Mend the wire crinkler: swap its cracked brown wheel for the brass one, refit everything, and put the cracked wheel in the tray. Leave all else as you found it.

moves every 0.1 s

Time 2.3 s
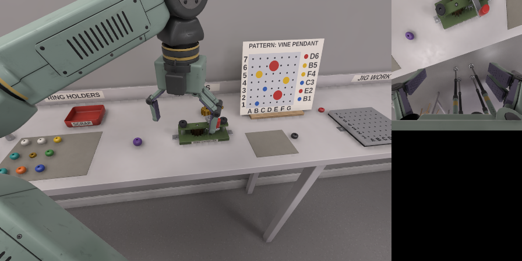C541 R494565334500600501598500478120e428537282

R500500500500500500460
R504501503504498499460
R511503508509494498460
R519505514517488498460
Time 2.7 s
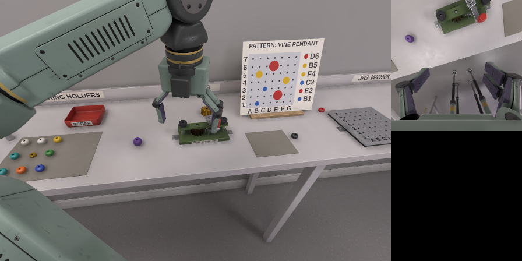C541 R497566336501600509599500484106e428536281

R527507520524483498460e500499499
R532508523529481499460e503507515
R534509525531480500460e510509531
R534508525532480502466e521498535
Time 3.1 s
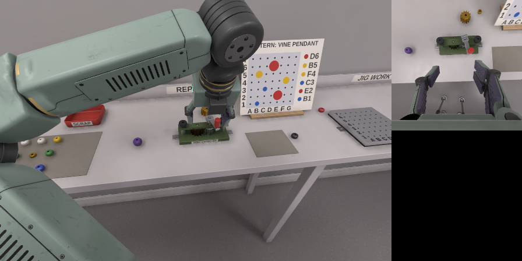C541 R510570346493588548599501513070e430537286

R532507523531481504500e532493541
R528505520526483505500e538492542
R523504516520487505500e539488535
R515502510514491504500e530486520
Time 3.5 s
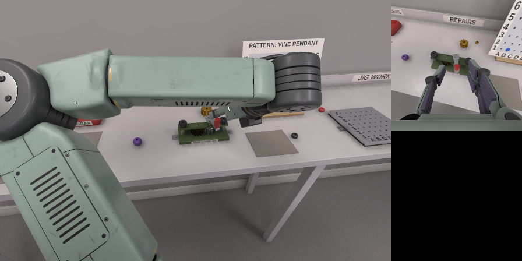C541 R520571353476568569594500533049e445533302

R508501505508495502500
R503501502504498501500
hold
hold
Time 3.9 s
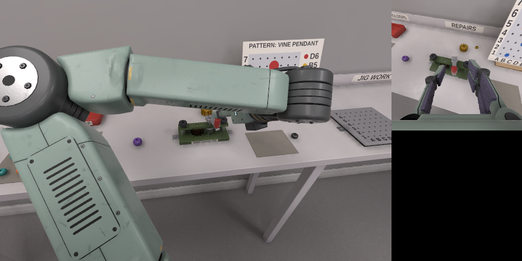C541 R522572354471562573593499537050e450530304

R499501501500500500492
R496509504
R492518507
R491523508
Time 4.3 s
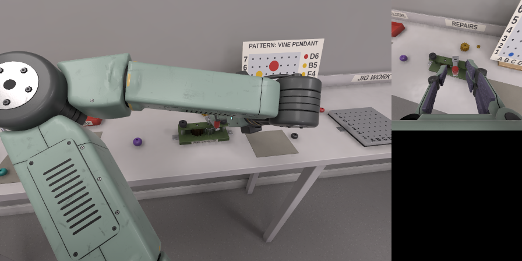C541 R520577357471562573593499537041e448532305

R493523509
R495520508e496513506
R497515506e496516508
R499509503e497516508
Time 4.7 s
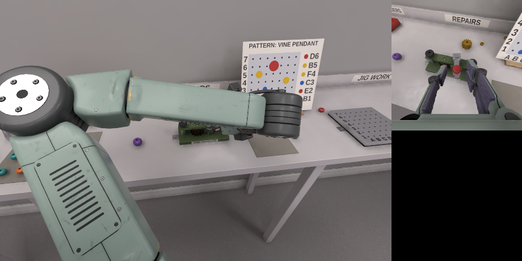C541 R518584359471562573593499537042e446537307

R500505501e498513507
R500502501e499507504
Re500503502
hold
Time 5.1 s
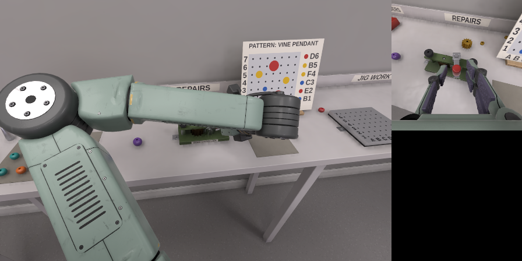C541 R518585360471562573593499537042e446541309

R500500500500500500460
R500500500500500500460
R500500500500500500460
hold
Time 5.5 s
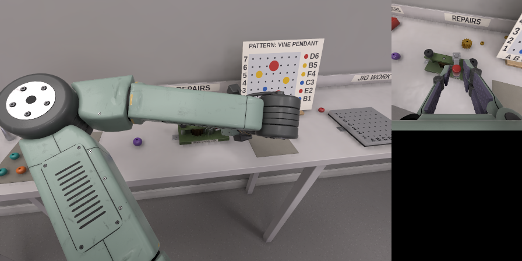C541 R518585360471562573593499537023e446541309

hold
hold
hold
hold
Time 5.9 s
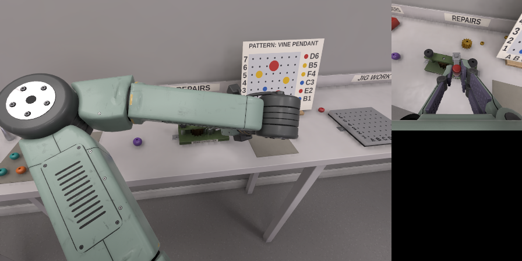C541 R518585360471562573593499537017e446541309

hold
hold
hold
hold
R500490500
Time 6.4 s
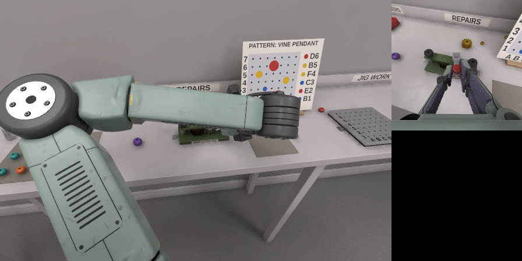C541 R518585360471562573593499537017e446541309

R500481500
R500481500
R500488500
R499494500
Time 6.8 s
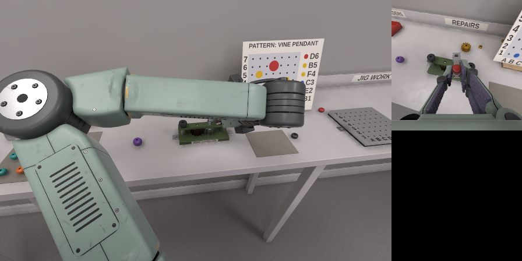C541 R518579360471562573593499537017e446539307

hold
hold
hold
R492500501501504500500
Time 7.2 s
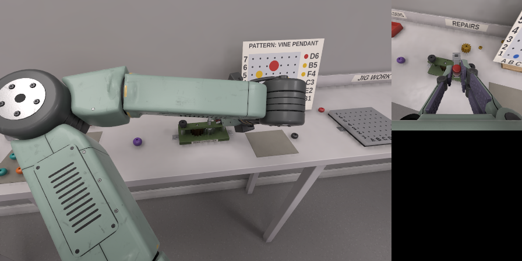C541 R518578360471562573593499537017e445539307

R482500502501509500500
R468501504501515500500
R459501505501520500500
R452500505502523501500
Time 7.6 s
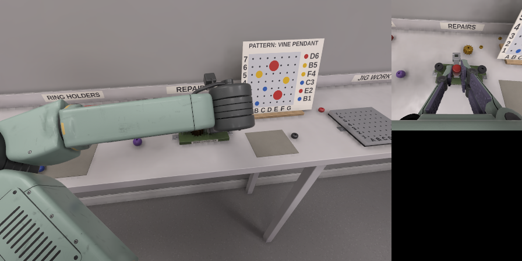C541 R504579362489561579599499514017e427549292

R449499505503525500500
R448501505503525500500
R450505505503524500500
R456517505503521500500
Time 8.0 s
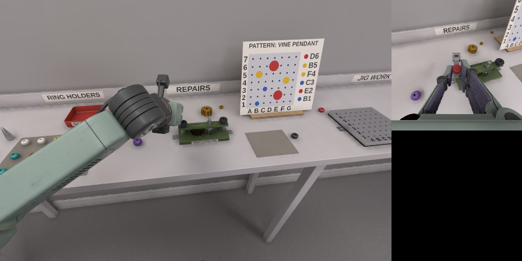C541 R483580364518558580598499479017e411576261

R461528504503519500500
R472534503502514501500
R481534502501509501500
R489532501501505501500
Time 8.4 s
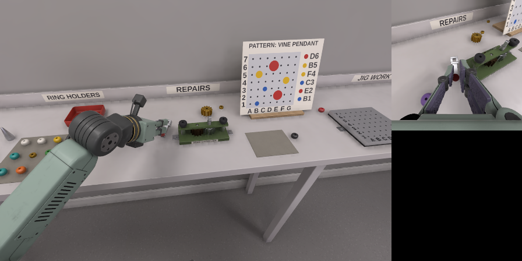C541 R472594365532555577592500462000e412597247

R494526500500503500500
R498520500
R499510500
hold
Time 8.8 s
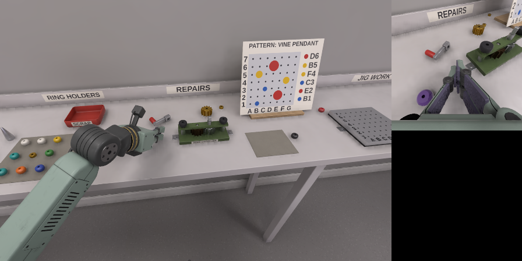C541 R471600365534555576592500460000e413603244

hold
R500500500500500500500
R500499501499499500534
R498495504496496501500
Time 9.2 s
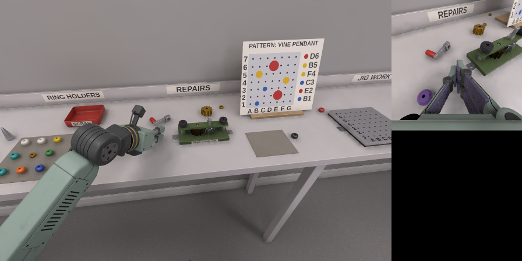C541 R471600365533556576592499461000e413603244

R496489508492491503500
R493485514486485505500
R491483519481480505500
R490486522478477504500
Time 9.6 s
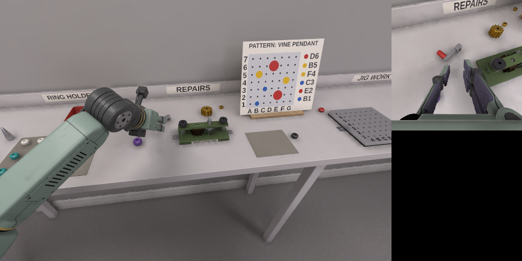C541 R467594372512573567599499483034e411584258

R489490523476475503500
R489495522475475501500
R489499522475474498500
R490500523475474496500
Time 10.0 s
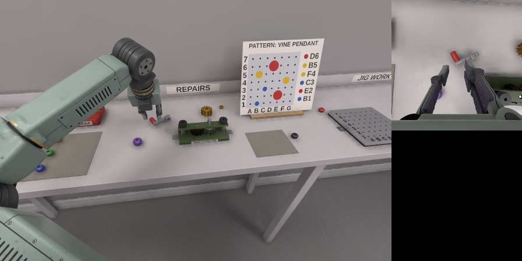C541 R463592381494593537598499520034e419561282

R490501522476474494500
R491500522477475492500
R492501520480477491500
R494501516485482492500
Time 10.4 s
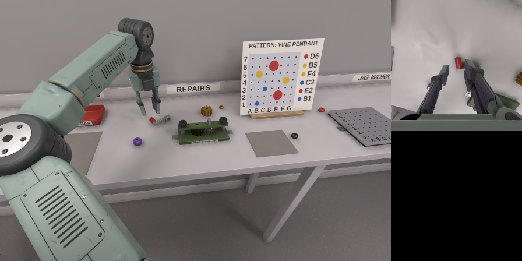C541 R460592390498600504585500552034e433555303

R495501512489487494500e522497523
R496500508494492496500e514494512
R498500504497496498500e508493505
R499500501
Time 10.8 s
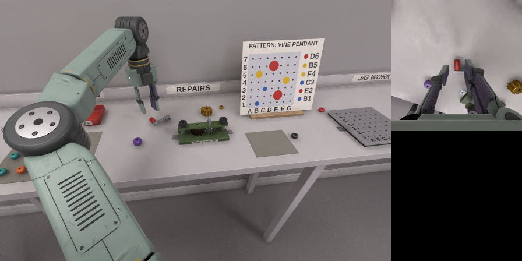C541 R459592393504600495579500561034e440553309

hold
hold
R500510501501499500500
R501519501
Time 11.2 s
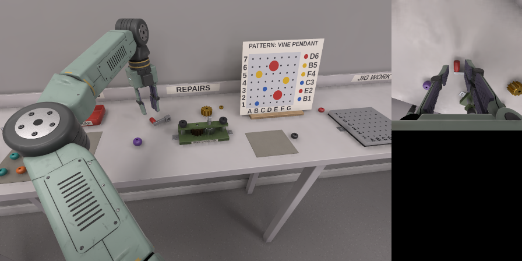C541 R459595393504600496579500561034e439553309

R501523500
R501521500
R501517500
R500513501
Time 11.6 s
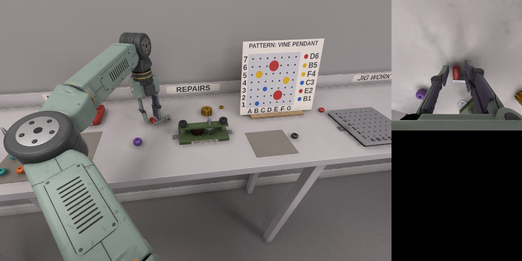C541 R459603393504600496579500561034e437557309

R500508500
R500505500
R500503500
hold
R500501500500500500466
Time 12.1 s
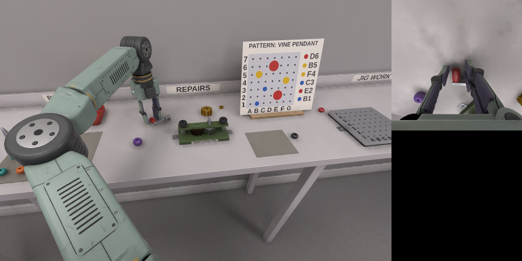C541 R459605393504600496579500561034e437559309

hold
hold
hold
hold
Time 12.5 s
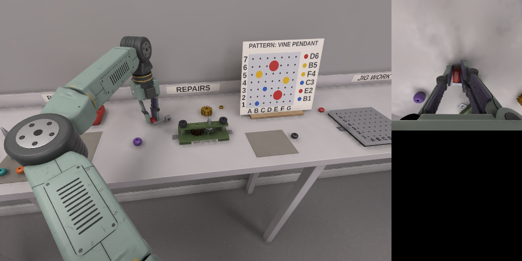C541 R459605393504600496579499561017e437559309

hold
hold
hold
hold
